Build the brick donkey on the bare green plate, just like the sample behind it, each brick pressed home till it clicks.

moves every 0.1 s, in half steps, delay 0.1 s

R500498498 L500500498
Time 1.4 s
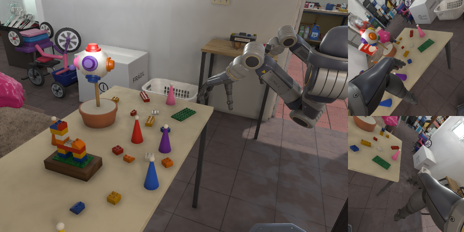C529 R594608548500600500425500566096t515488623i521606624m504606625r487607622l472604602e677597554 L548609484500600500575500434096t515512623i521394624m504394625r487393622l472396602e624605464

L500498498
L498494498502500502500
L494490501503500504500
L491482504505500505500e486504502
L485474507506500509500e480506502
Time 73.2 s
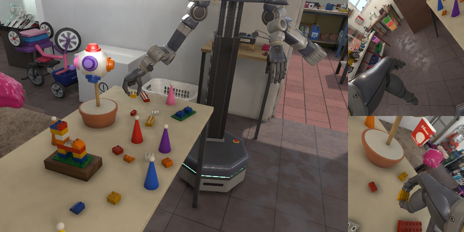C529 R464646570499600500402499481026t515523624i524564626m506565625r490542556l478541551e496619650 L621609561500600501504499600096t515512623i521394624m504394625r487393622l472396602e689593607

R601490464500464498500r500502499e513506492
R601490464500462500500e508504486
R599492464500462500500e505504483
R599492464500464498500e502500477
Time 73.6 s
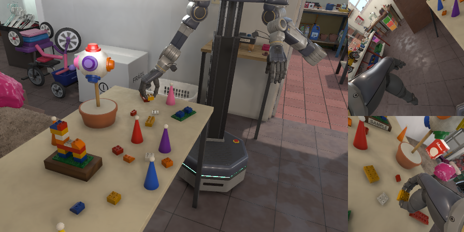C529 R483644562499600500410499457026t515523624i524564626m506565625r490543556l478541551e498620648 L621609561500600501504499600096t515512623i521394624m504394625r487393622l472396602e689593607

R599492464500464498500e501496471
R597494464500464500500e498494468
R593498465500466500500e500494465
R586504468500468498500e500496467
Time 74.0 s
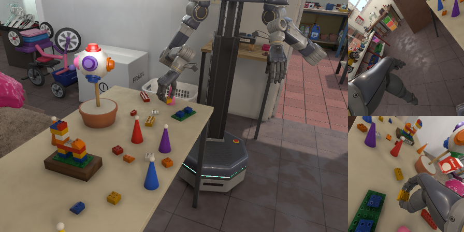C529 R505643554499600501424500434026t515523624i524564626m506565625r490543556l478541551e498619641 L621609561500600501504499600096t515512623i521394624m504394625r487393622l472396602e689593607

R569514476500474498500e502498477
R552522483500480498500e506500487
R529524491498488500500e508504499
R510524498498496500500e507506505
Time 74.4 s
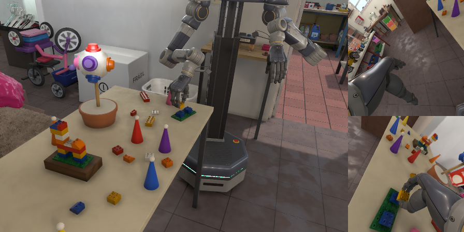C529 R517649549499600500436500423026t515523624i524564626m506565625r490543556l478541551e499619638 L621609561500600501504499600096t515512623i521394624m504394625r487393622l472396602e689593607

R500518502
R500510502
R500504502
R498502502
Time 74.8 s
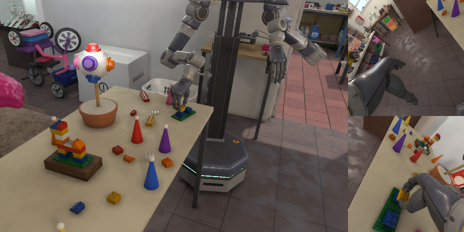C529 R517651549500600500436500423026t515523624i524564626m506565625r490543556l478541551e500620639 L621609561500600501504499600096t515512623i521394624m504394625r487393622l472396602e689593607

hold
hold
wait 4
R500504500500504498500
R500510500498508498500
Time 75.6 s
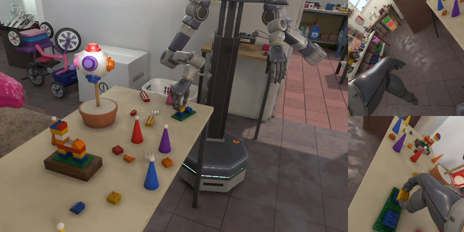C529 R517651549500600500435500424026t515523624i524564626m506565625r490543556l478541551e501620639 L621609561500600501504499600096t515512623i521394624m504394625r487393622l472396602e689593607

R500510500
hold
R500500500
R498500500
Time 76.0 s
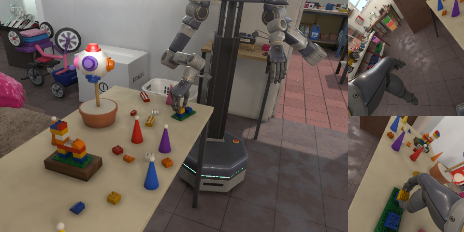C529 R517653549500600499433500426026t515523624i524564626m506565625r490543556l478541551e501620639 L621609561500600501504499600096t515512623i521394624m504394625r487393622l472396602e689593607

R500500500
R504502501
R503506504
R499510504
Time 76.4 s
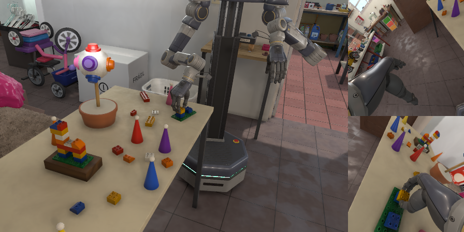C529 R517653549500600499433499426026t515523624i524564626m506565625r490543556l478541551e502621639 L621609561500600501504499600096t515512623i521394624m504394625r487393622l472396602e689593607

R499514504
R499518504
R498518502
hold
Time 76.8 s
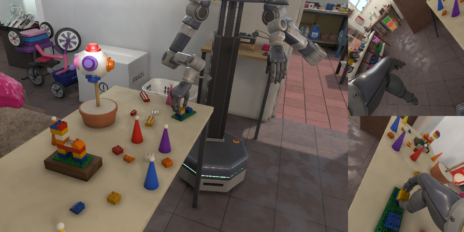C529 R517654549500600498433499426026t515523624i524564626m506564625r490543556l478541551e502621640 L621609561500600501504499600096t515512623i521394624m504394625r487393622l472396602e689593607

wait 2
Li501500500r500508501l500501501
Rt501523493m500491497 Li502500500m501500500r500538496l502520507
Lm502500500r502563471l505552499
Li502500500r502555450l507563472
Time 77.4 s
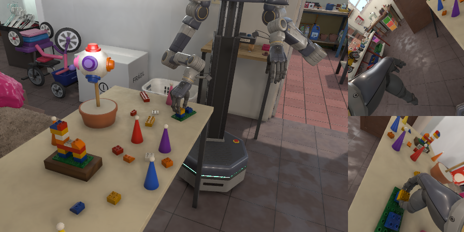C529 R517654549500600498433499426026t515523624i524563626m506564625r490543556l478541551e502621640 L621609561500600501504499600096t515512623i523395624m505394625r487431617l473418609e689593607

Lr502529451l505543452
Lr501506471
Ll500500480
Lr501499497
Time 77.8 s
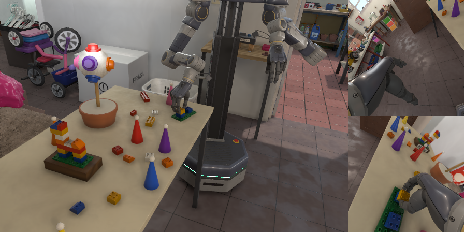C529 R517654549500600498433499426026t515523624i524563626m506564625r490543556l478541551e502621640 L621609561500600501504499600096t515512623i524395624m506394625r490460568l478461562e689593607

R499508504t501512498i499494499m500496499 Lt500492501i500511501m500508500r500500498l501500498
R499504504t501500500i500499500m500499500 Lt500488501i500515501m500512500
R499500504t500498500i500501500m500501500 Lt500488501i500514500m500512500
Rt500497500i500502500m500503500 Lt500488500i500511500m500512500
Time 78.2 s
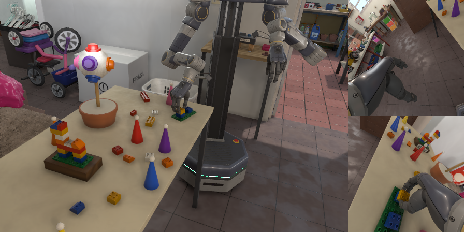C529 R517654549500600499433499426029t515521624i524564626m507565625r490543556l478541551e502621640 L621609561500600501504499600080t515501624i524409625m506404625r490460566l479461560e689593607

R500498502t500497500i500504500m500504500 Lt500487500i500505500m500512500
Rt500493500i500512500m500510500r500499502l500499502 Lt500494500i500506500m500510500
R500492502t500489500i500517499m500514500r500496503l501497503 Lt500495500i500504500m500505500
R498482502t500493500i500513499m500512500r500499505l500498505 Lt500497500i500502500m500501500
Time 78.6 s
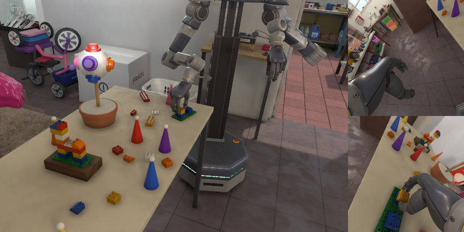C529 R517654549500600499433500426046t515514624i524575626m507575625r490542557l478540552e502621639 L621609561500600501504499600060t515492624i524416625m506416625r490460566l479461560e689593607

R495466507500498500500r500499503 Lt500489499i500504500m500504499r500499498l500500498
R488450514500492500500i500502500m500503500r500500507l500500502e480488502 Lt500498500i500502500m500502500r500499500l500500499
R474440527500486500500r500499505l501500502e473488517 Lt500493500i500505500m500505500r500500499l500500499
R461434542500478500500r500499505e472490536 Lt500504500i500499500m500499500r500500501l500500501
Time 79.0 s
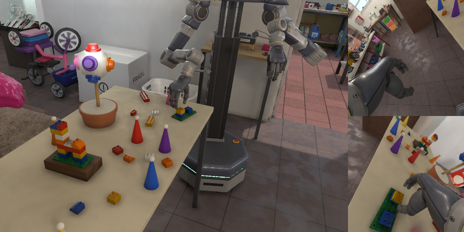C529 R514643552500600499437499422056t515511624i524582625m507582625r490540564l478539556e498619641 L621609561500600501504499600051t515486624i524420625m506419625r490460565l479461559e689593607

R454434551500474500500r500500502l501500502 Lt500503500
R449438556500474500500l500500502
R447442556502474500500
R445444557502472500500
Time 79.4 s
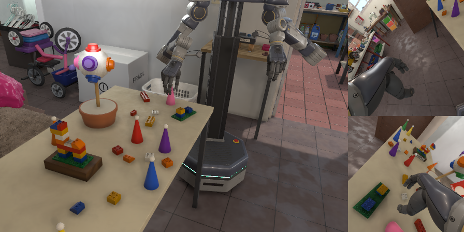C529 R503630564501600499454500411056t515511624i524582625m507582625r490540566l479539559e493617653 L621609561500600501504499600055t515488624i524418625m506418625r490460566l478461560e689593607

R445448557500472502500l500500501e471476554
R449452556500476502500e473474552
R456458549502478500500
R464464539502482500500
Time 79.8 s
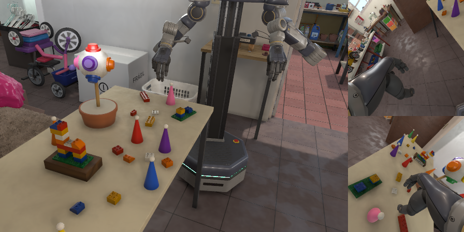C529 R492619575500600500472500404056t515511624i524582625m507582625r490540566l478539559e488612664 L621609561500600501504499600055t515488624i524418625m506418625r490460566l478461560e689593607

R473472531500488500500
R482480522500492500500e500496510
R488488514e502502500
Re502502498
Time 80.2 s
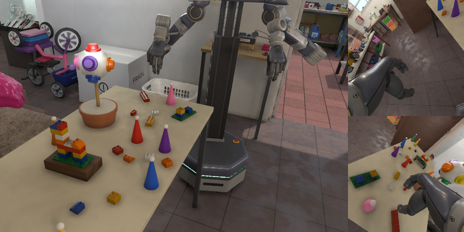C529 R487614580500600500479500402056t515511624i524582625m507582625r490540566l478539559e487611667 L621609561500600501504499600055t515488624i524418625m506418625r490460566l478461560e689593607

hold
hold
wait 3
B501502497
B503506491
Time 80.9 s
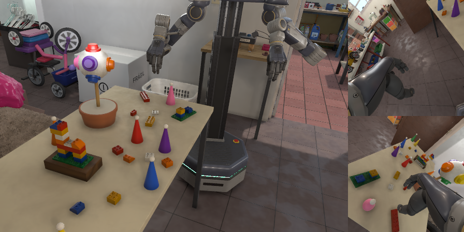C529 R487615580500600500478500402056t515511624i524582625m507582625r490540566l478539559e488611667 L621609561500600501504499600055t515488624i524418625m506418625r490460566l478461560e689593607

B506511484
B508516477
B510520471
B512523466
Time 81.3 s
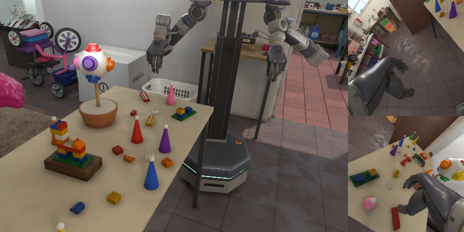C529 R487615583500600500473500404056t515511624i524582625m507582625r490540566l478539559e494611670 L620609556501600501510499600055t515488624i524418625m506418625r490460566l478461560e691593596

B514527460
B516531454
B519534448
B521537443
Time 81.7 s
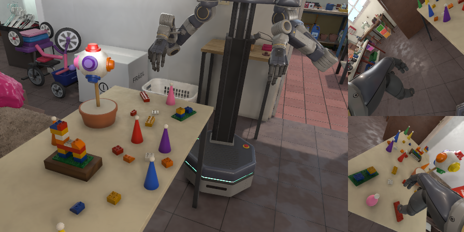C529 R489615590500600500461500408056t515511624i524582625m507582625r490540566l478539559e508611675 L617609546501600500523499597055t515488624i524418625m506418625r490460566l478461560e693593575

B522541439
B524544435
B526546431
B527548428
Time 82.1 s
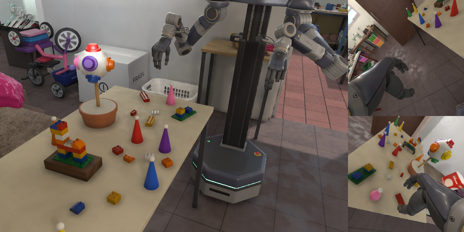C529 R493615599500600500443500417056t515511624i524582625m507582625r490540566l478539559e529611679 L610609531501600500541499591055t515488624i524418625m506418625r490460566l478461560e690593543

B528549425
B530551422
B531552420
B531553418
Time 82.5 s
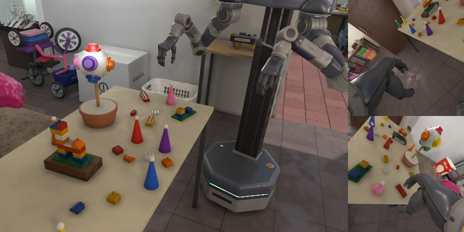C529 R500615608500600500426500433056t515511624i524582625m507582625r490540566l478539559e554611678 L598609515501600500561499579055t515488624i524418625m506418625r490460566l478461560e678593508

B531554417
B531555417
B531554418
B531553418
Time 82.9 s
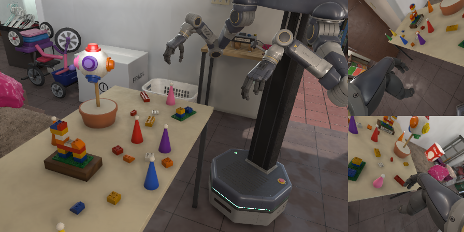C529 R511614618500600500410500457056t515511624i524582625m507582625r490540566l478539559e580611670 L578609500501600500581499558055t515488624i524418625m506418625r490460566l478461560e656593474

B531553419
B530552421
B529551423
B528549426
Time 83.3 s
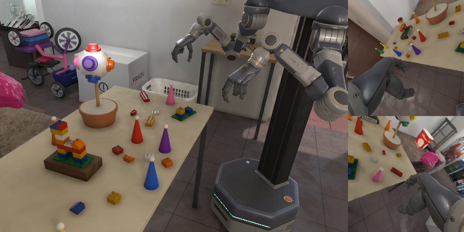C529 R521614622500600500403500478056t515511624i524582625m507582625r490540566l478539559e602611657 L561609493501600500592499539055t515488624i524418625m506418625r490460566l478461560e628593448

B527547429
B525545432
B523542436
B522539440
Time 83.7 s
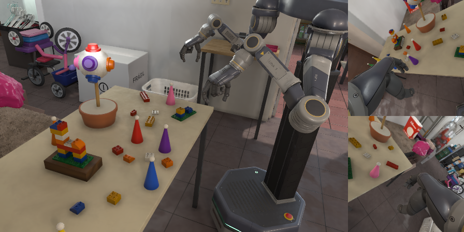C529 R532614624500600500400500499056t515511624i524582625m507582625r490540566l478539559e618611641 L543609490501600500598499518055t515488624i524418625m506418625r490460566l478461560e599593432

B520536445
B518533451
B515530456
B513526461
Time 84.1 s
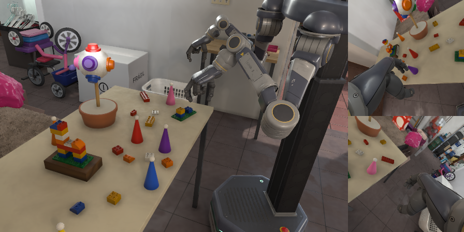C529 R540614625500600500401500516056t515511624i524582625m507582625r490540566l478539559e628611628 L529609490501600500600499502055t515488624i524418625m506418625r490460566l478461560e576593424

B511522467
B510517474
B507513480
B504509487
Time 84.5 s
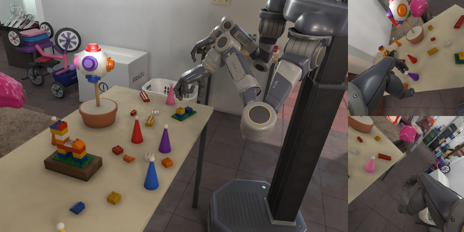C529 R545614624500600500403500526056t515511624i524582625m507582625r490540566l478539559e632611620 L520609491501600500600499492055t515488624i524418625m506418625r490460566l478461560e563593421

B502505493
hold
hold
hold
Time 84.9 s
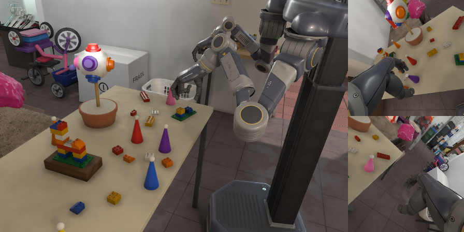C529 R546614624500600500404500527056t515511624i524582625m507582625r490540566l478539559e633611619 L520609491501600500600499490055t515488624i524418625m506418625r490460566l478461560e562593421

hold
hold
hold
hold
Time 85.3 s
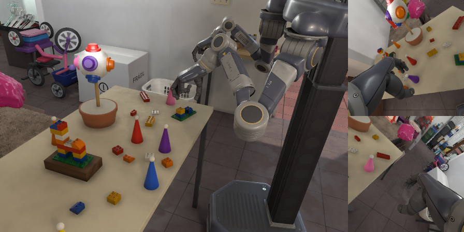C529 R546615624500600500404500527056t515511624i524582625m507582625r490540566l478539559e632611619 L519609492501600500600499490055t515488624i524418625m506418625r490460566l478461560e562593421

hold
L496502489500498500500
L486508476500494500500
L475516462500486500500
